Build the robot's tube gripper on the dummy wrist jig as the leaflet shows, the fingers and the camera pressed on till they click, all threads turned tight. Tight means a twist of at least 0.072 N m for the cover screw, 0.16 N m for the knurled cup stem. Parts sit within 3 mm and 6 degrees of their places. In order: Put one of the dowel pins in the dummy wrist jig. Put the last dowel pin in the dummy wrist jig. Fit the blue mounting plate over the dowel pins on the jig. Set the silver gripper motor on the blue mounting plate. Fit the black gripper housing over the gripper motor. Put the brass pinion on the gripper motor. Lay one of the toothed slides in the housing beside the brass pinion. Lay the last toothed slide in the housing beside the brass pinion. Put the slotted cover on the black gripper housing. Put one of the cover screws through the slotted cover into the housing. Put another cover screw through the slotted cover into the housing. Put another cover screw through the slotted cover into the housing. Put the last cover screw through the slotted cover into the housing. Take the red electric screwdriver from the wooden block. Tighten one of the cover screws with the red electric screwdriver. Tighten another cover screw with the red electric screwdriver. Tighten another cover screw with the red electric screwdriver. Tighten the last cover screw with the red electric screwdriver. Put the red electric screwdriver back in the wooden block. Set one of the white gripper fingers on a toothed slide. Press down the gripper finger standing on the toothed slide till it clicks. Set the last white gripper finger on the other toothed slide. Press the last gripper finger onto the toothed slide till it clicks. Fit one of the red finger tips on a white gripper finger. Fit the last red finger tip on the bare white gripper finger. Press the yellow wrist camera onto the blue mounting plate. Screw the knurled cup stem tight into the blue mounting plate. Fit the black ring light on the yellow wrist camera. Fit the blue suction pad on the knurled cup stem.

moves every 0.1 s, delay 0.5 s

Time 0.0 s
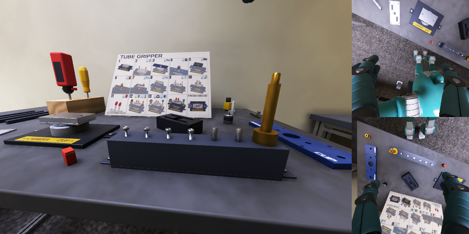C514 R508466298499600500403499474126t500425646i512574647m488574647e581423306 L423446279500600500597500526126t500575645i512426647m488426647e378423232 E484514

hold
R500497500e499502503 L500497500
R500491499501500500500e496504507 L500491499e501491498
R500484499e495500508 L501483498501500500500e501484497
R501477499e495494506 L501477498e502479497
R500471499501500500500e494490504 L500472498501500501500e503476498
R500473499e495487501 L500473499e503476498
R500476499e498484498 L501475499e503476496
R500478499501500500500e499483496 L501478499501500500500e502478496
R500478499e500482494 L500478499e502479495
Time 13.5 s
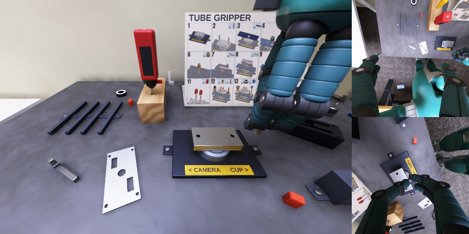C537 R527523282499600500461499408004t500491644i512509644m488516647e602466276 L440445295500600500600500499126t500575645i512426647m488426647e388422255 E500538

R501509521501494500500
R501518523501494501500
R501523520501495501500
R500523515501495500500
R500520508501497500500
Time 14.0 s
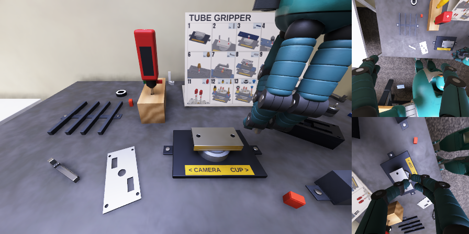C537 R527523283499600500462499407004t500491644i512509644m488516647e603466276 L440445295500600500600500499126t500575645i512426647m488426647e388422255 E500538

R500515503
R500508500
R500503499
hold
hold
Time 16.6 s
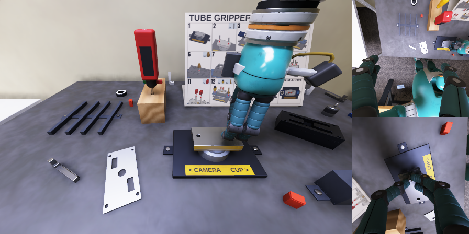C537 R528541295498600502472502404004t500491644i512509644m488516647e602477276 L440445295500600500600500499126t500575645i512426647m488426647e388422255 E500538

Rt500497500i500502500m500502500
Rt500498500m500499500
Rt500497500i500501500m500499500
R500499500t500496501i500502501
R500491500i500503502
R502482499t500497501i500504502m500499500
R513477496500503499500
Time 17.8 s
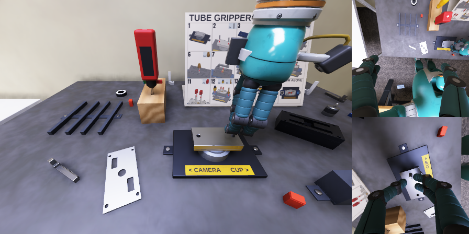C537 R529536294498600503472502404014t500484645i512514646m488516647e602474276 L440445295500600500600500499126t500575645i512426647m488426647e388422254 E500538

R557493484499510499500e535474446
R558494484499510499500
R558496484499510500500
R558497485499510500500
R557499485499510499500
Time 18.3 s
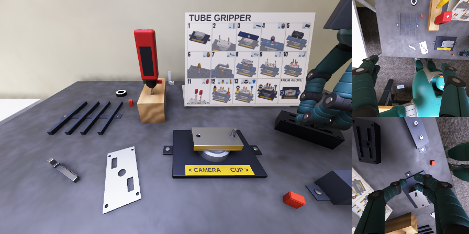C537 R555526287499600503456502410015t500484645i512515646m488516647e622464259 L440445295500600500600500499126t500575645i512426647m488426647e388422255 E500538

R554501485499510499500
R547503487499509500500
R537506490500508500500
R524509494500506499500
R513510497
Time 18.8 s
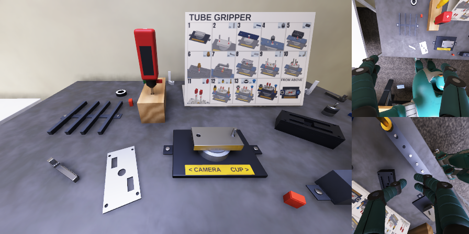C537 R587523278500600501439501420015t500484645i512515646m488516647e636449226 L440445295500600500600500499126t500575645i512426647m488426647e388422255 E500538

R506507499500501500500
hold
hold
hold
R490501499
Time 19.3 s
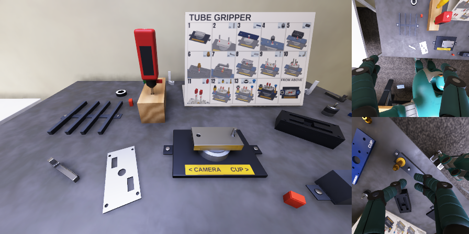C537 R607527273500600501429501430015t500484645i512515646m488516647e635439209 L440445295500600500600500499126t500575645i512426647m488426647e388422255 E500538

R480502497
R473502496
R472504496
R495511500
R520518504
R529522505
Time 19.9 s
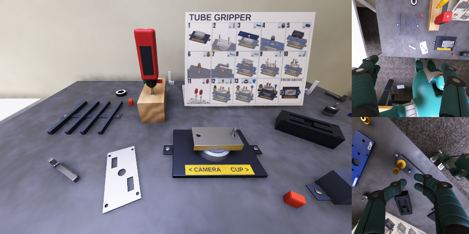C537 R607528272500600501428501430015t500484645i512515646m488516647e635440209 L440445295500600500600500499126t500575645i512426647m488426647e388422255 E500538

R524523504
R513521502
R504517500
R500509500
hold
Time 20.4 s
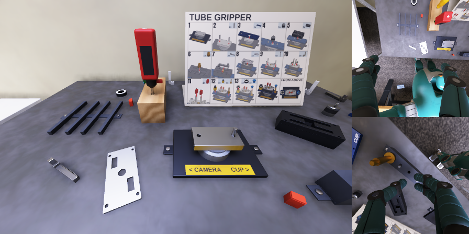C537 R602533272500600501428501430015t500484645i512515646m488516647e636443213 L440445295500600500600500499126t500575645i512426647m488426647e388422255 E500538

R500500500
hold
Rt500503500i500498500
Rt500505499i500495498
hold
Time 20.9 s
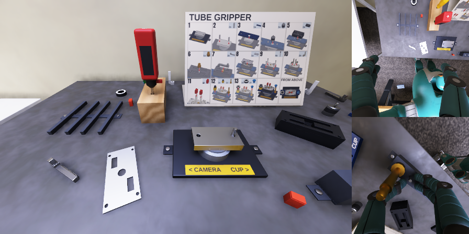C537 R608543273500600501428500430015t500484645i512515646m488516647e637446215 L440445295500600500600500499126t500575645i512426647m488426647e388422255 E500538

Rt500505499i500495499
Rt500505499i500496499
Rt500505499i500496499
Rt500505499i500495498
Rt500505498
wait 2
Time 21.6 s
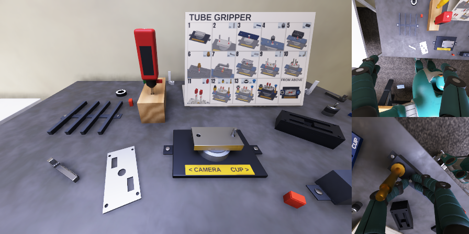C537 R608543273500600501428501430007t500489645i512510645m488516647e637446215 L440445295500600500600500499126t500575645i512426647m488426647e388422255 E500538

R500497500
R500494500t500503499
R500491500
R500489500
R500487500
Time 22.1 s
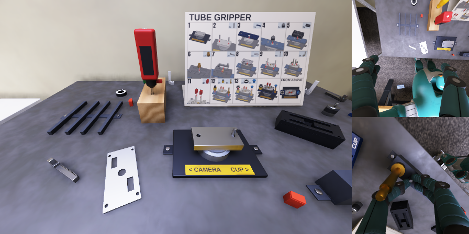C537 R608543273500600501428501430004t500492644i512510645m488516647e637446215 L440445295500600500600500499126t500575645i512426647m488426647e388422255 E500538

R500486500
R500491500
hold
hold
R492495502500498500500
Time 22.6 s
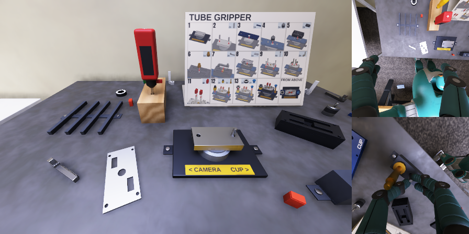C537 R608538273500600501428501430004t500492644i512510645m488516647e637444213 L440445295500600500600500499126t500575645i512426647m488426647e388422255 E500538

R483491504500496500500
R472490506499493500500
R463492508499490500500
R454494510500488500500
R446495513500488500500e496522544
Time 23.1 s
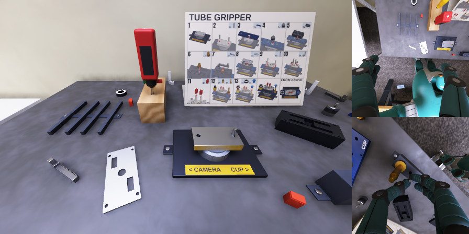C537 R608535273500600501428501430004t500492644i512510645m488516647e636442212 L440445295500600500600500499126t500575645i512426647m488426647e388422255 E500538

R443496513499488500500
R442496513499487500500
R442499512499487500500
R442499514500488500500
R441500513500488501500
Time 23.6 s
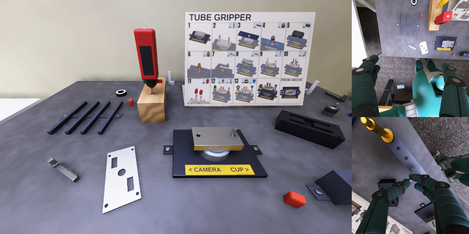C537 R588531277500600500442500419004t500492644i512510645m488516647e637449222 L440445295500600500600500499126t500575645i512426647m488426647e388422255 E500538

R441501513500488501500
R442501513500488500500
R442502513500488500500e449509542
R443504512500487500500
R446505511500487500500
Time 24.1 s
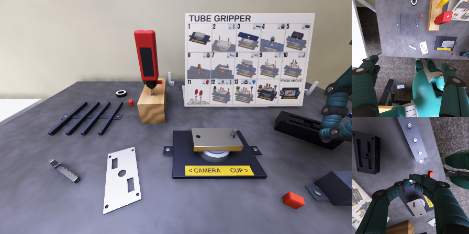C537 R555530285501600499463499407004t500492644i512510645m488516647e626463253 L440446295500600500600500499126t500575645i512426647m488426647e388422254 E500538

R454506510500488501500
R464509508500490501500
R478512505500494500500
R490513502
R497509500
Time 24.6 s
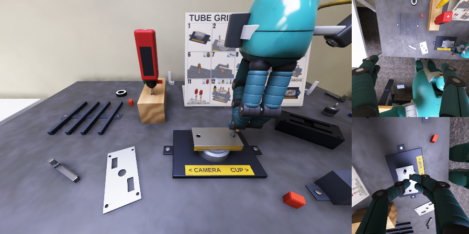C537 R523531292502600498486498401004t500492644i512510645m488516647e599471278 L440445295500600500600500499126t500575645i512426647m488426647e388422255 E500538

R500503500501500501500
hold
hold
R501501500499500500500
R501503499499500499500
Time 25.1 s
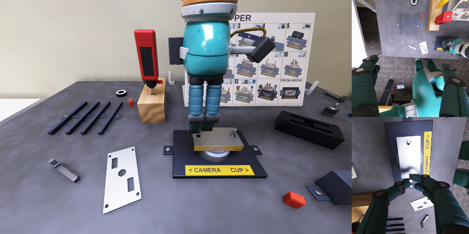C537 R509537295502600498498498400004t500492644i512510645m488516647e583475285 L440445295500600500600500499126t500575645i512426647m488426647e388422254 E500538

hold
hold
hold
R500500501
hold
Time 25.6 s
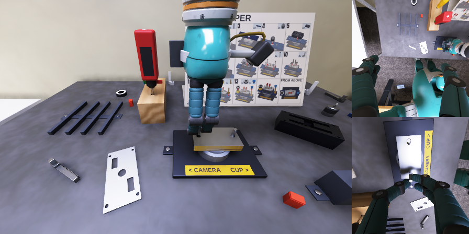C537 R510537295501600498498498400004t500492644i512510645m488516647e583476284 L440445295500600500600500499126t500575645i512426647m488426647e388422254 E500538

R500502500
R500503500
R500503500
R500504500
R500506500
R500507500
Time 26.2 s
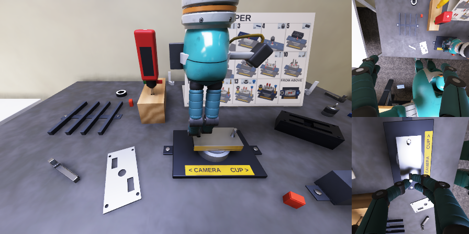C537 R510538295502600498498498400004t500492644i512510645m488516647e583476285 L440445295500600500600500499126t500575645i512426647m488426647e388422254 E500538

R500505500
hold
R500501500
hold
hold
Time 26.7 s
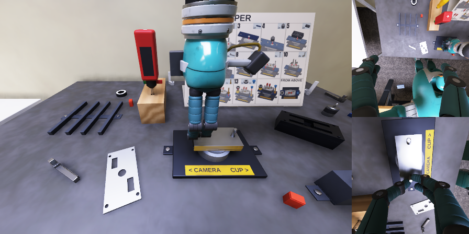C537 R510540295502600498498498400004t500492644i512510645m488516647e583477284 L440445295500600500600500499126t500575645i512426647m488426647e388422254 E500538

R500500500t500502499i500496499
Rt500501500i500499500
R500499500t500499500i500501500m500501500
Rt500498500i500502500m500503500
Rt500496500i500503500m500504500
Rt500495500i500504500m500505500
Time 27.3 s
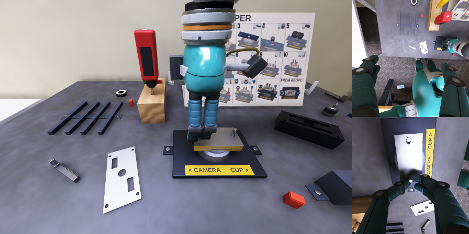C537 R510541295502600498498498400004t500492644i512510645m488516647e583478284 L440445295500600500600500499126t500575645i512426647m488426647e388422254 E500538

Rt500485501i500513501m500511500
R500499500t500478501i500521501m500518500
R500491500t500472501i500527501m500524500
R502482500500502500500t500477500i500522500m500520499
R512481501500512500500i500514500m500511500
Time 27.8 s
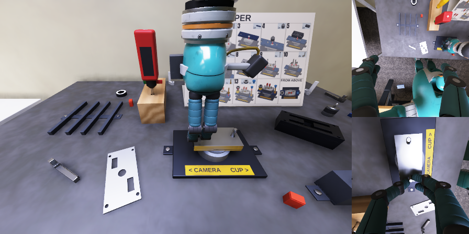C537 R510541295502600498498498400008t500490644i512512645m488518647e583478284 L440445295500600500600500499126t500575645i512426647m488426647e388422254 E500538

R523486501500524500500
R531492501500534500500
R537495502500541500500
R541497503500544500500t500499500e537493482
R544497503500545499500
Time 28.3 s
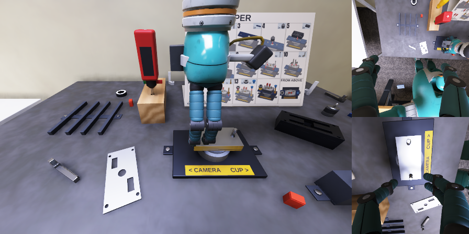C537 R510537295502600498497498400062t500461646i512538647m488541647e583476284 L440445295500600500600500499126t500575645i512426647m488426647e388422254 E500538

R545498502500545499500
R547498502500545499500
R549499503500544500500
R549500503500544500500
R550500503500545499500
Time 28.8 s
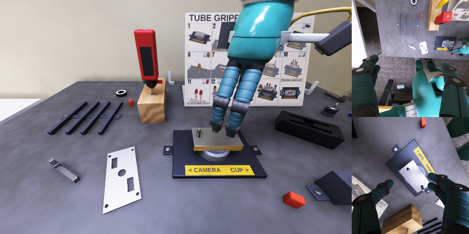C537 R528532296500600498436498423073t500454645i512544647m488546647e600472277 L440445295500600500600500499126t500575645i512426647m488426647e388422254 E500538

R550500503500545499500
R551501503500544499500
R551501503500544499500
R551501502500545499500e515484470
R551502503500545499500
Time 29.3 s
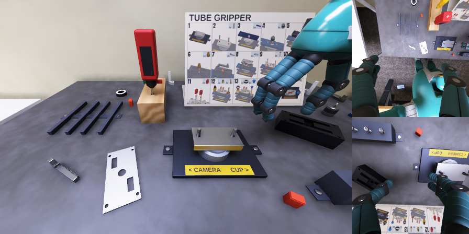C537 R554531297498600498400498498074t500454646i512544647m488546647e620468261 L440445295500600500600500499126t500575645i512426647m488426647e388422255 E500538

R551502503500544499500
R550503503500544499500
R550502503500545499500
R550502503500545499500
R549503503500545499500
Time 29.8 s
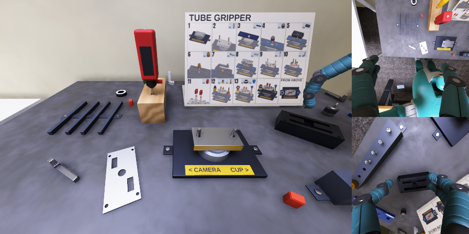C537 R583532298498600499434499575074t500454646i512544647m488546647e632461242 L440445295500600500600500499126t500575645i512426647m488426647e388422254 E500538

R548504503500544499500
R546505503500544499500
R544505503500544499500
R542506503500544499500
R537507502501542499500e500502502
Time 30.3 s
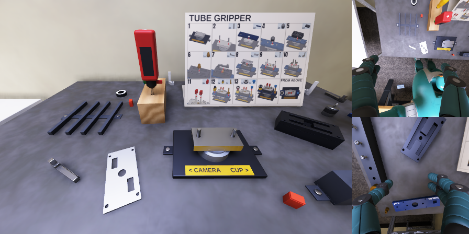C537 R611533300499600500514500599074t500454646i512544647m488546647e636457231 L440445295500600500600500499126t500575645i512426647m488426647e388422254 E500538

R530507501501536499500e500502503
R524506501500530499500e499503504
R517509501500519500500
R512510502501509500500
R506510500500504499500
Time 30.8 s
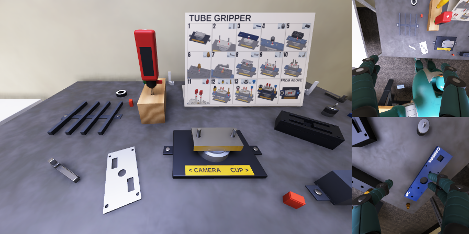C537 R637536301499600500584501554074t500454646i512544647m488546647e637457229 L440445295500600500600500499126t500575645i512426647m488426647e388422254 E500538

hold
hold
hold
R500508500
R500518500
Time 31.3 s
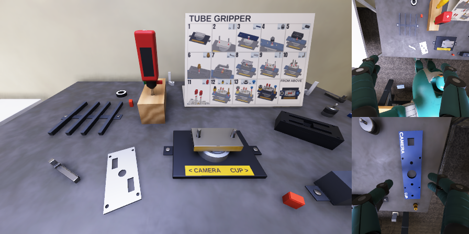C537 R649541302499600501600500509074t500454646i512544647m488546647e636460231 L440445295500600500600500499126t500575645i512426647m488426647e388422254 E500538

R500525500
R500526500
R501523499
R500517500500500500500
R500509500
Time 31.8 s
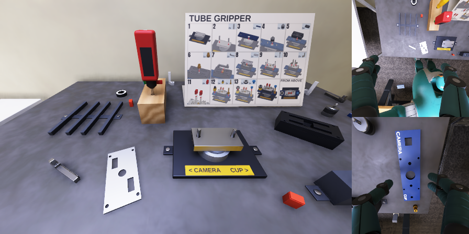C537 R649543302501600501600499508074t500454646i512544647m488546647e636461231 L440445295500600500600500499126t500575645i512426647m488426647e388422254 E500538

hold
Ri500501500
hold
Rt500504500i500496500m500496500
Rt500512500i500488500m500488500
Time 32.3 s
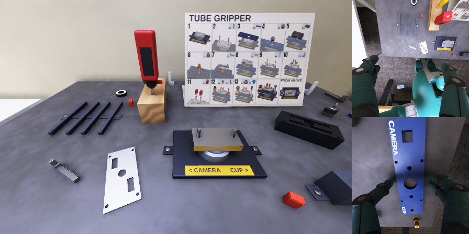C537 R649555302500600500600500508074t500454646i512544647m488546647e636467234 L440445295500600500600500499126t500575645i512426647m488426647e388422254 E500538

hold
Rt500512500i500488500m500488500
Rt500505500i500495500m500495500
Rt500499500i500501500m500495500
Rt500512498i500491499m500491499
Rt500525493i500481496m500482496
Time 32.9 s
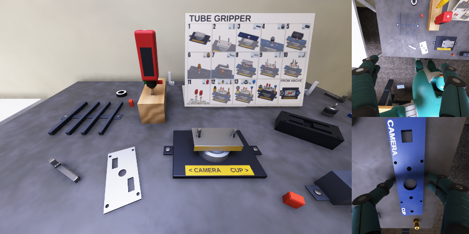C537 R650555302501600501600499508069t500457646i512542647m488543647e636467234 L440445295500600500600500499126t500575645i512426647m488426647e388422254 E500538

R500502499t500535488i500473493m500474493
R500500499
R499497499t500533488i500473492m500474493
R499492500
R500486501
R500484500
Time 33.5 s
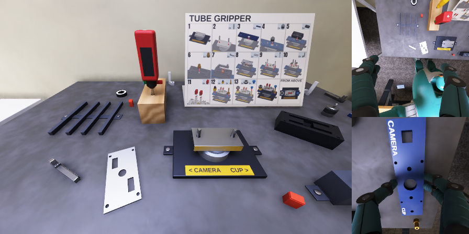C537 R650555302501600501600499508052t500465645i512534647m488534647e636467234 L440445295500600500600500499126t500575645i512426647m488426647e388422254 E500538

R500484500
R500489500
hold
hold
hold
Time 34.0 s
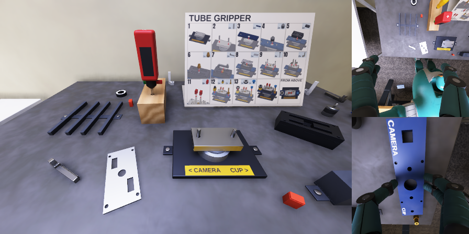C537 R649551302500600501600499508052t500466645i512534646m488534646e636466233 L440445295500600500600500499126t500575645i512426647m488426647e388422254 E500538

R496491507
R490483513500498500500
R478477516500492500500
R465476515499486500500
R452476513499482500500
R443478510500480500500e496491509
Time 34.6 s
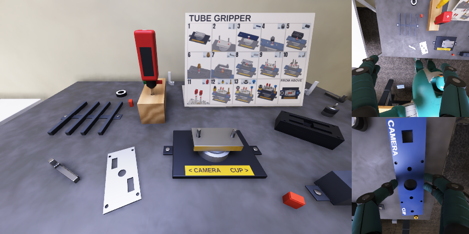C537 R649548302500600501600500508051t500466645i512534646m488534646e636463232 L440445295500600500600500499126t500575645i512426647m488426647e388422254 E500538

R439481507500480500500
R437484504500480500500
R436487502500480501500
R435489500500481501500
R436491498499481500500
